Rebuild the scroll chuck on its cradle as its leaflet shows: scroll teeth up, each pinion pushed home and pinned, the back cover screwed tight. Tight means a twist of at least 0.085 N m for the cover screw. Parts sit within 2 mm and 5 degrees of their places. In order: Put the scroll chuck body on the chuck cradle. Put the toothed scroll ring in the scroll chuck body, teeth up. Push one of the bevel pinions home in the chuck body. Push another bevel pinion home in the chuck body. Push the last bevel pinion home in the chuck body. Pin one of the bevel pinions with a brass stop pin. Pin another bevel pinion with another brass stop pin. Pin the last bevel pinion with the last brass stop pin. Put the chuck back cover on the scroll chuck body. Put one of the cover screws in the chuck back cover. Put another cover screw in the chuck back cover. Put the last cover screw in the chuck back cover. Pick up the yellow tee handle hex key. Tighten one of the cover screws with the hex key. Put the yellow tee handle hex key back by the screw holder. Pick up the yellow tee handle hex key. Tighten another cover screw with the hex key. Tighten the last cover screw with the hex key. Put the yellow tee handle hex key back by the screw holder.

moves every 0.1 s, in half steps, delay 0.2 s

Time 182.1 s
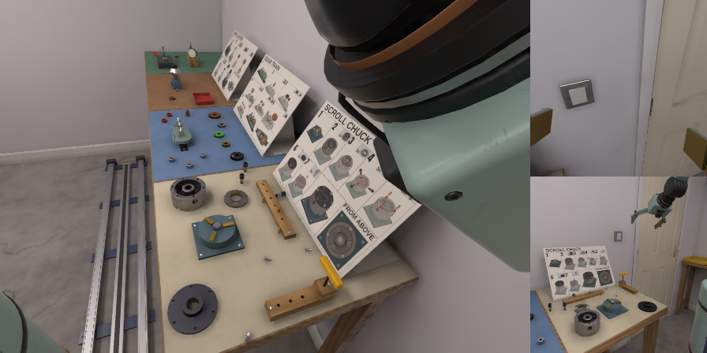C538 R566532275586552501493514401176e436385272

hold
B501500499
B505500498
B511500496
B517500493
B522500491
B527501488
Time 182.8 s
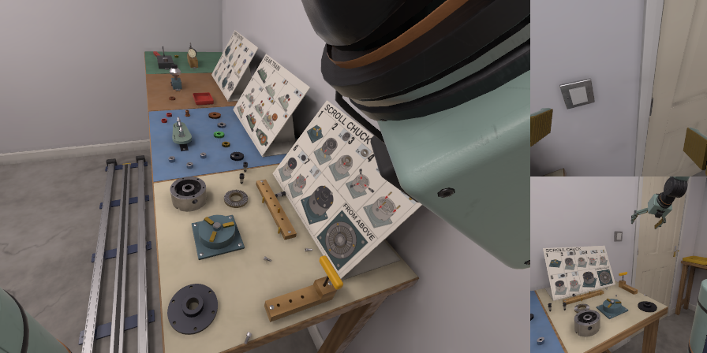C538 R566532276586552501492514401176e435385273

B532501486
B537501484
B542502483
B547503481
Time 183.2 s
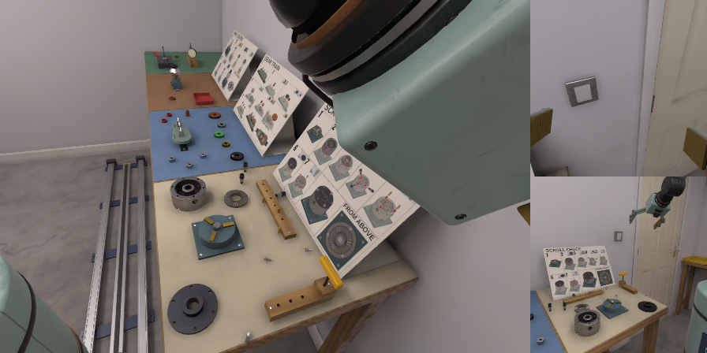C538 R562532280586552498489514402176e432385282

B552504478
B555505476
B559506475
B563507474
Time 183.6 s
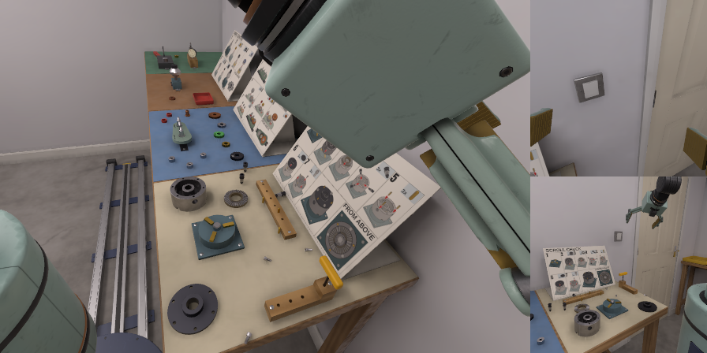C538 R556532289585552494484514402176e425385297

B566509473
B569511471
B571513470
B573514469
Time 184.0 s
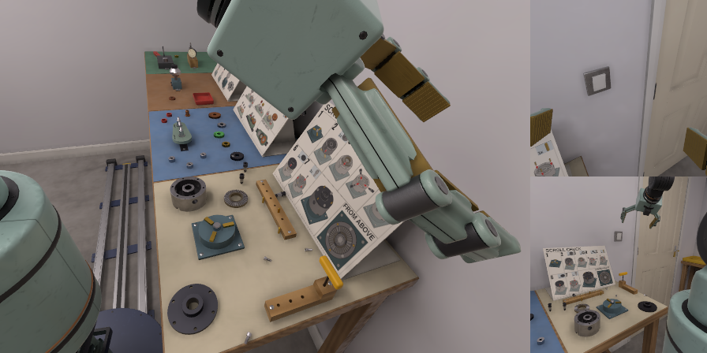C538 R546532300585552488477514404176e417385318

B575516469
B575519469
B576521468
B576522468
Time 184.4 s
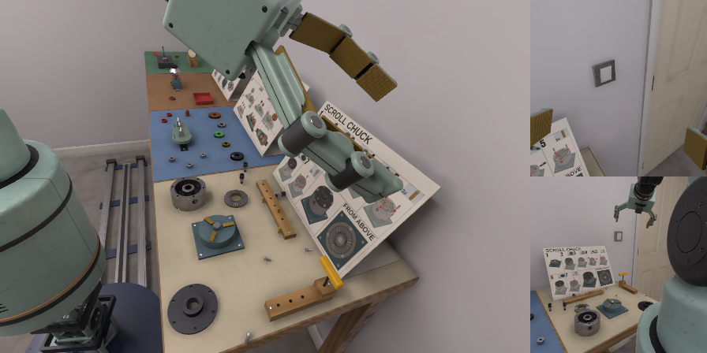C538 R534532314583552480469514406176e406385343

B575523468
B574525468
B572527469
B570528469
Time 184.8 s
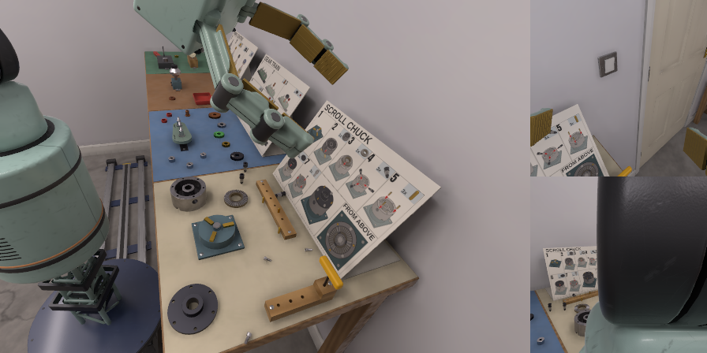C538 R519532329581552473460514409176e395385370

B568528470
B565529470
B562530472
B558529473
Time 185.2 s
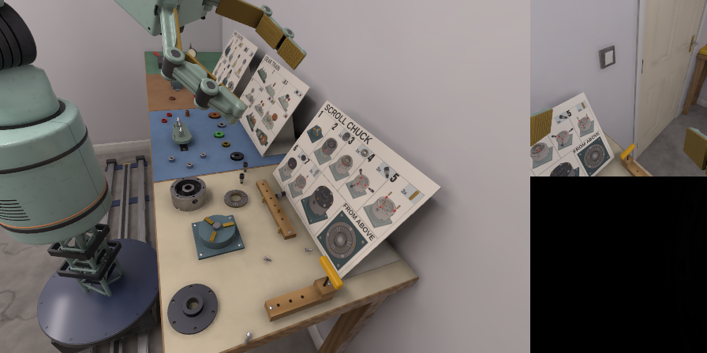C538 R503532344578552466452514413176e383385395

B555529474
B551528476
B547527477
B543526479
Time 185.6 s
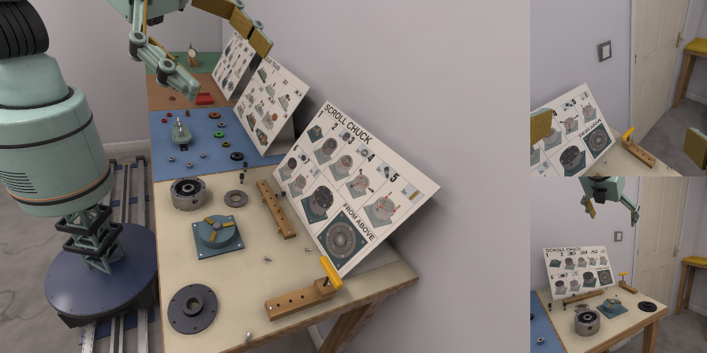C538 R488532357575552459446514417176e373385418

B538524481
B534522483
B530519485
B525517487
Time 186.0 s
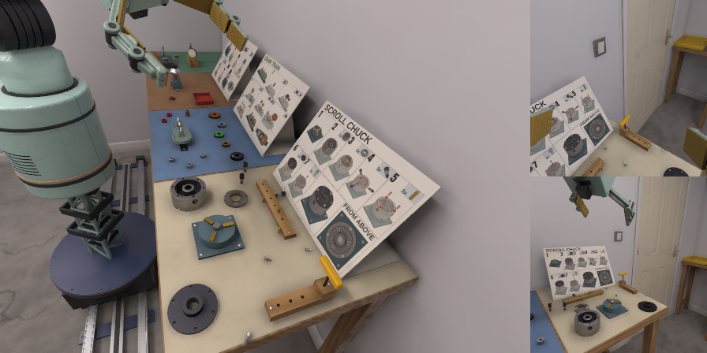C538 R476532367573552455441514421176e365385435

B520514490
B516511492
B512508494
B507505496
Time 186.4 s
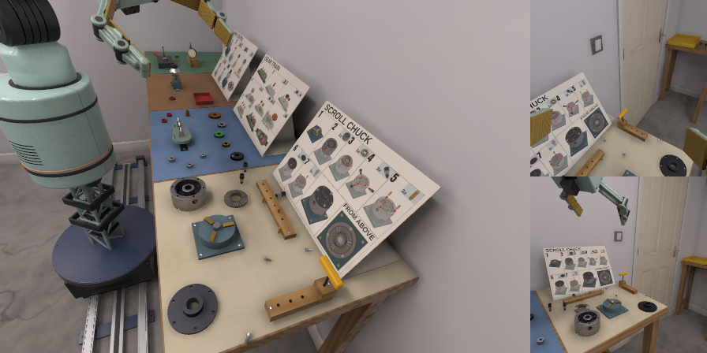C538 R468532374571552452437514423176e360385446

hold
hold
hold
hold
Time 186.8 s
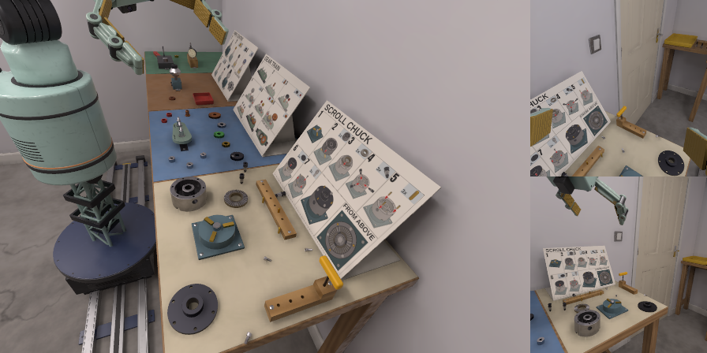C538 R466532376570552451436514424176e358385449

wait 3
R500502503
R502506507503500500500
R506512512504498501500
R507516516509498502500
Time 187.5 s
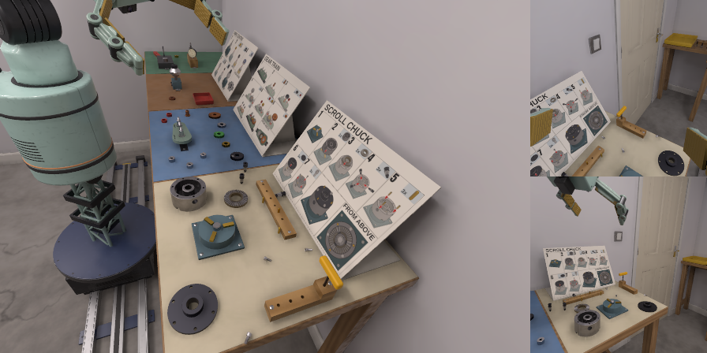C538 R466532376570552451436514424176e358385449

R507522521510498503500
R507526526512498502500
R509530530513496503500
R509534533515496504500
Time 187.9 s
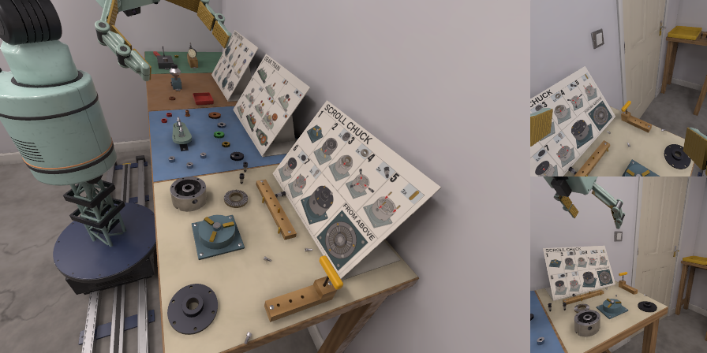C538 R467535379570555454437517425176e360385449

R508536537516496505500
R506542541519496505500
R503546544522496508500
R501550547522496510500
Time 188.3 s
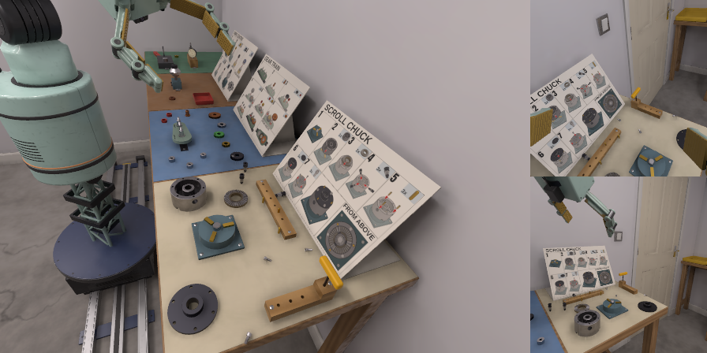C538 R469542385569560461437523425176e363386448

R498552550521498512500
R496554550521498512500
R490554551523500513500
R487558548523500516500
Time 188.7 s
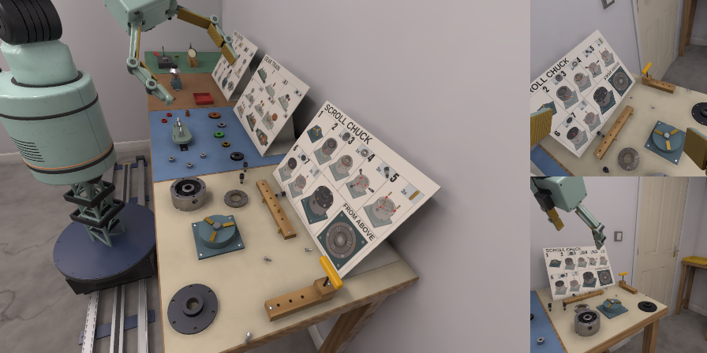C538 R470552395566569470437530429176e368388446

R484558549522502518500
R480558548521502519500
R474558546519504521500
R470560540518506522500
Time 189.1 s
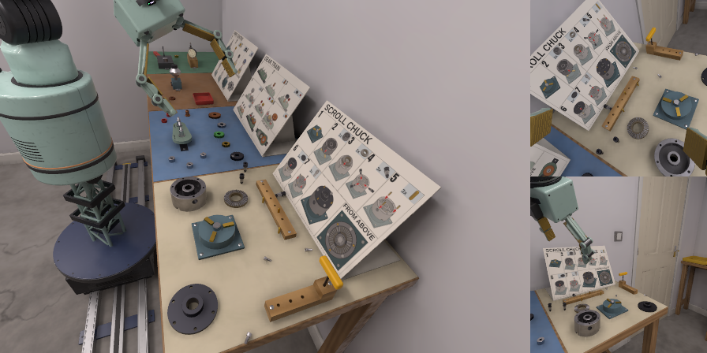C538 R467563405559579480433534434176e373390445

R467558535517508524500
R465556531514508524500
R460554524510510523500
R459554519507512523500
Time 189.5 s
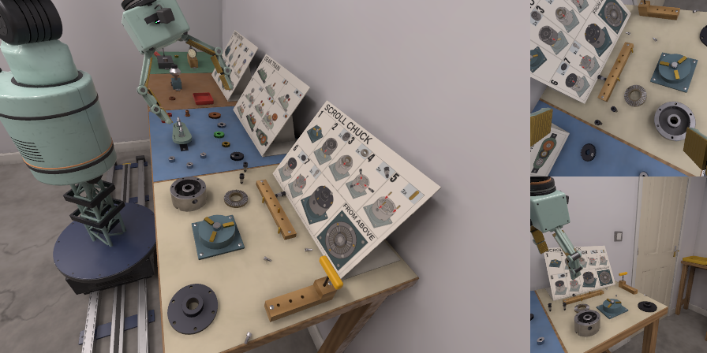C538 R461575413546588488425531442176e380392444

R458550515504512524500
R460546509501512524500
R460544502498514522500
R463540496495514522500
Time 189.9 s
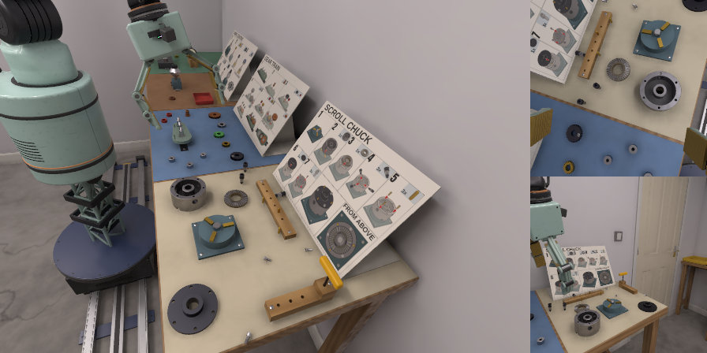C538 R453585417531595490416522450176e387395444

R468534489492514519500
R471528485487514516500
R475524480486514514500
R480518477484514513500
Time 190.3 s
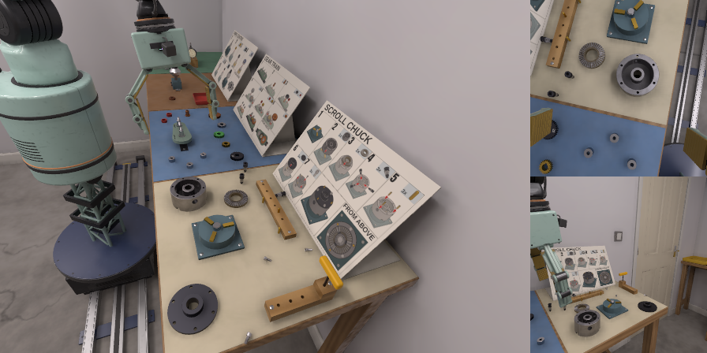C538 R446593416516598486410509458176e395399443

R486516473484514510500
R490512471484514507500
R497508469481512505500
R503506471480512502500
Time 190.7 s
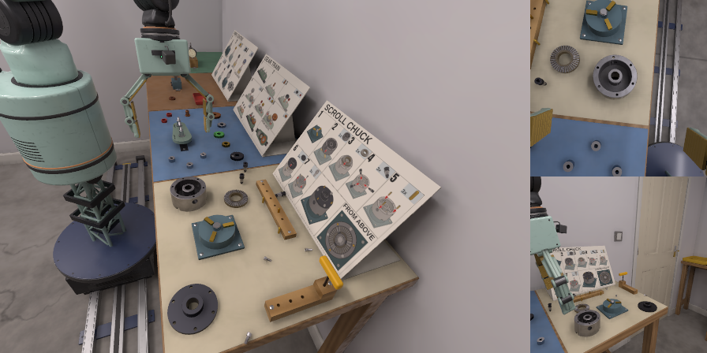C538 R441597412506597476406498467176e402403444

R508504471482510501500
R511500470480510499500
R514500473481508498500
R516500477483508496500
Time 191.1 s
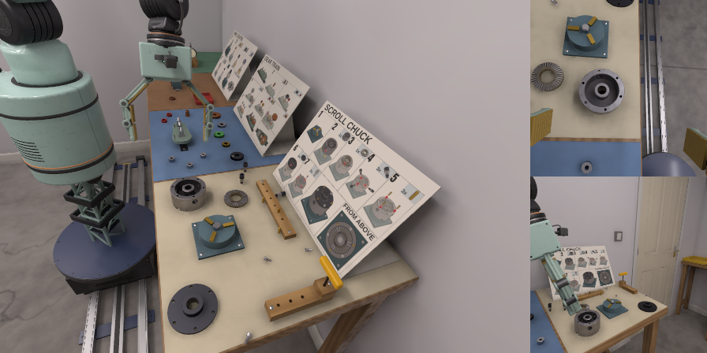C538 R441599405501594465403492476176e408406445

R516498477484506495500
R521496481483504492500
R522496482485504493500
R521496483486504492500
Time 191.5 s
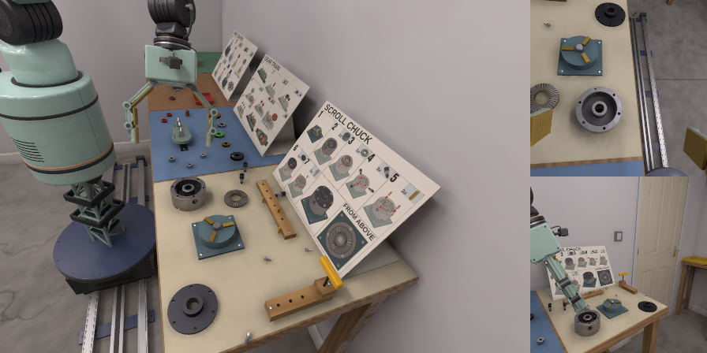C538 R444599400501589455402492482176e413409447

R521496486488502493500
R519496489491502492500
R517496491491502492500
R515498491492502494500
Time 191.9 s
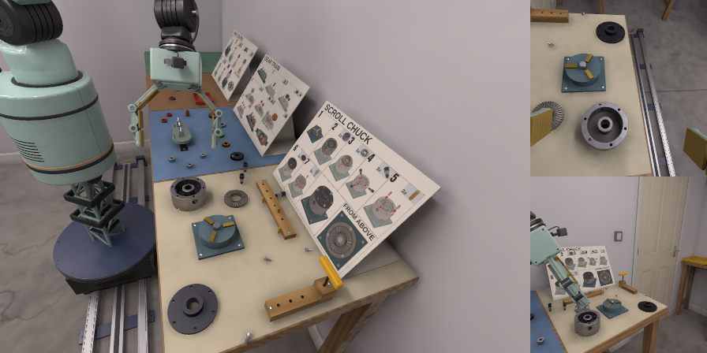C538 R449598396504585447401496486176e417412448

R515498494494500495500
R512498494495500496500
hold
R504500498
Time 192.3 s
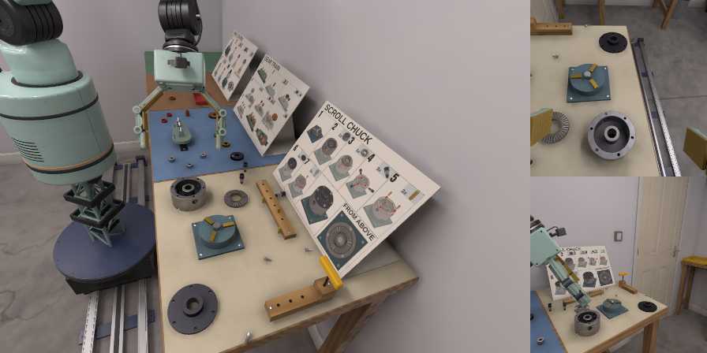C538 R452598394506582443401499487176e419413449

R501500498498500499500
hold
hold
R500500500500500500495
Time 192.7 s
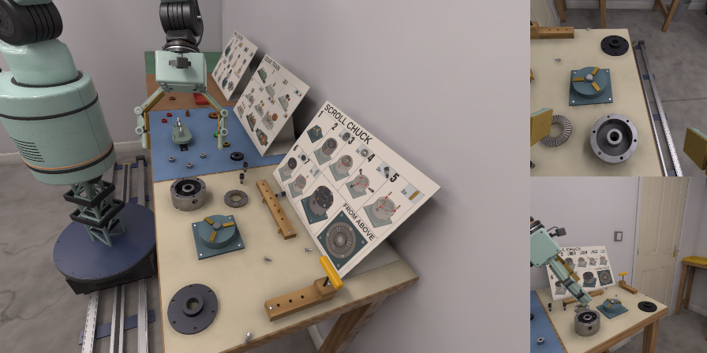C538 R453597394507581442401500487176e420414449

R500508500
R500518503500500500477
R500532503
R499544504500500500475
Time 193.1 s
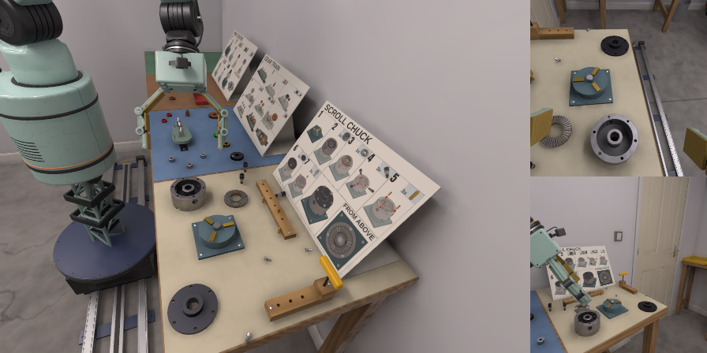C538 R453598394508581442401500487172e421414449

R499552504
R500554503500498500480
R500552500
R500550497
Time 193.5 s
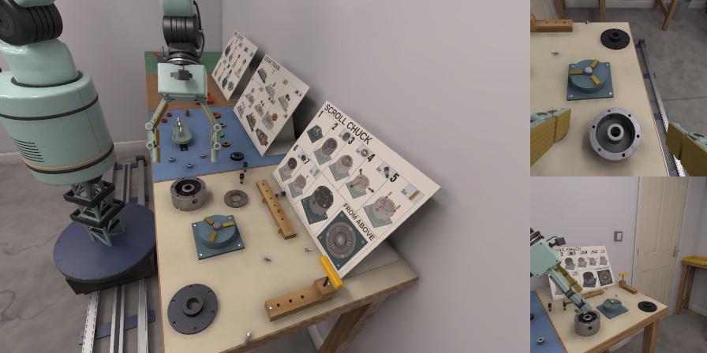C538 R453606395507581442401500487134e429421448

R500538497
R501524496
R500510497
hold
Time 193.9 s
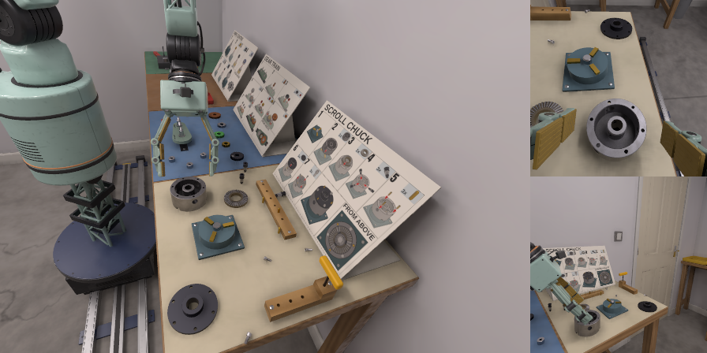C538 R453616394508581441401500487124e438430446

hold
R501506498
R501514496
R502528491
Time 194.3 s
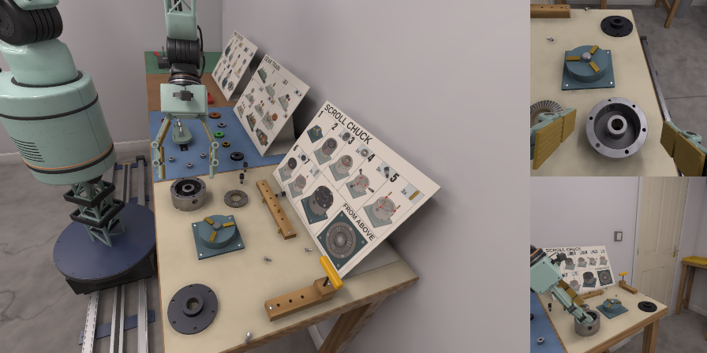C538 R453617394508581442401500487124e439431445

R503538487
R504544485
R504542485
R502534488
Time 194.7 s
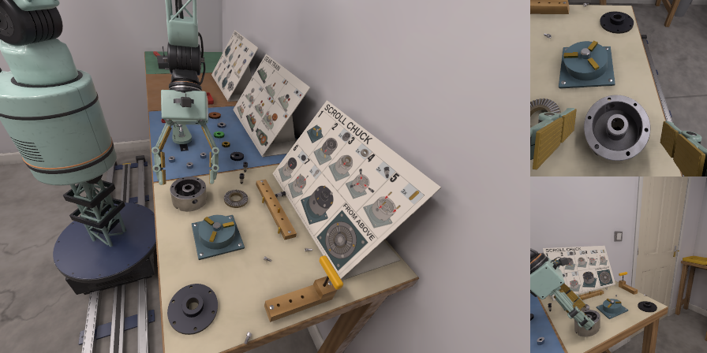C538 R453623392508581442401500487124e442436443

R502528491
R501518493
R501510496
hold
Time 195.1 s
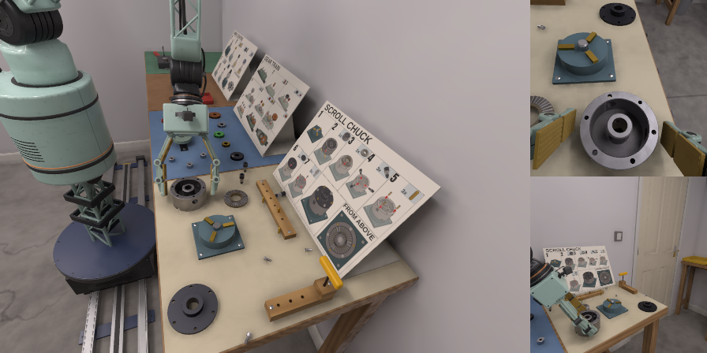C538 R454630390507581442401500487124e448444439

hold
hold
R500500500500500500460
R500500500500500500460
R500500500500500500460
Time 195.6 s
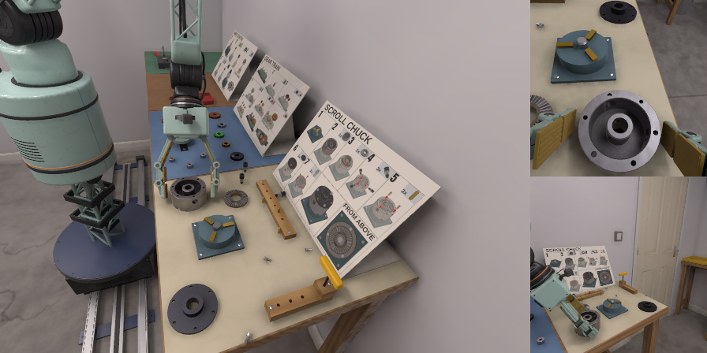C538 R454631389508581442401500487124e448445438

hold
R500500500500500500460
R500500500500500500460
R500500500500500500490
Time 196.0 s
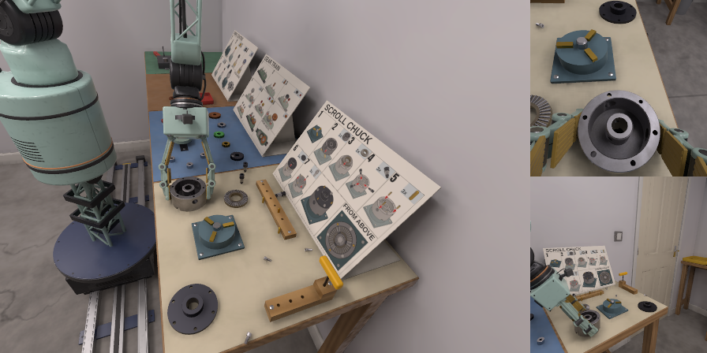C538 R454631389508581442401500487099e448445438

R500500500500500500490
R500500500500500500490
hold
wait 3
R501496498
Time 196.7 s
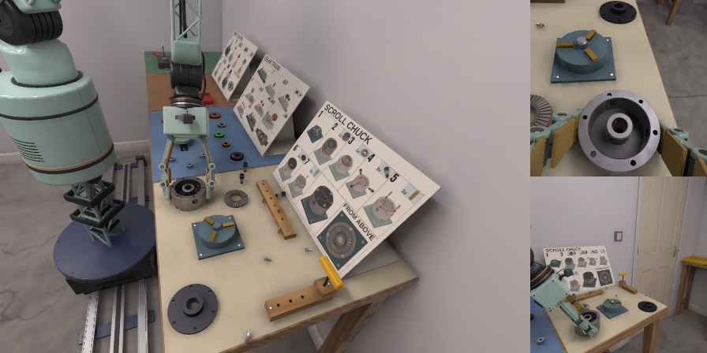C538 R454631389508581441401500487099e449445439

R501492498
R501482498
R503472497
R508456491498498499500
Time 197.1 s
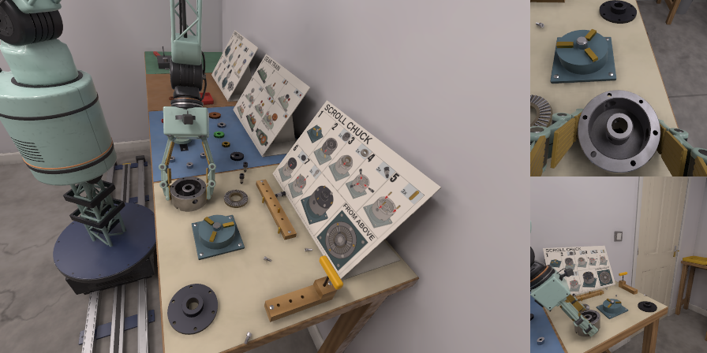C538 R454631389507581442401499487099e448445438

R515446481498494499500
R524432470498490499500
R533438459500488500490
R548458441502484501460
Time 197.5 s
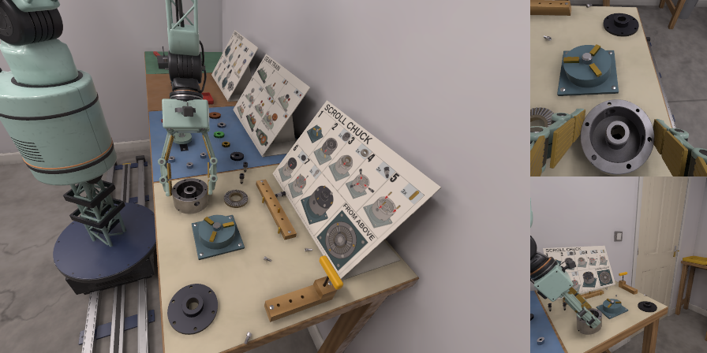C538 R456623386509581442401500484100e443439438

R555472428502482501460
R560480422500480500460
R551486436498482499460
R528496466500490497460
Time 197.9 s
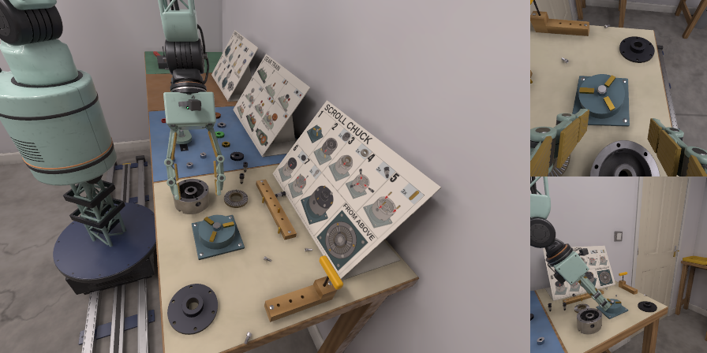C538 R466614373515581443404499473085e433430431

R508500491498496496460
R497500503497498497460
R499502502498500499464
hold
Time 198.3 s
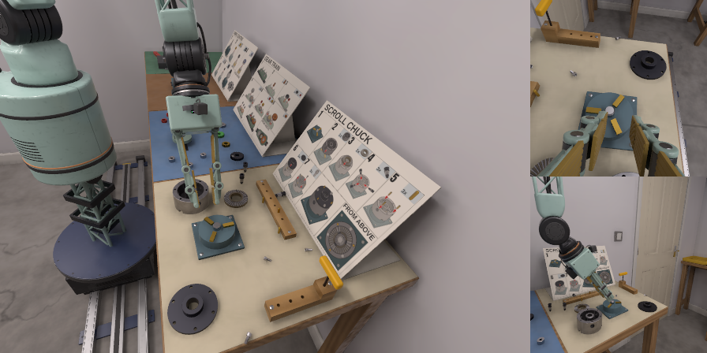C538 R471613367519581444406500467028e430429425

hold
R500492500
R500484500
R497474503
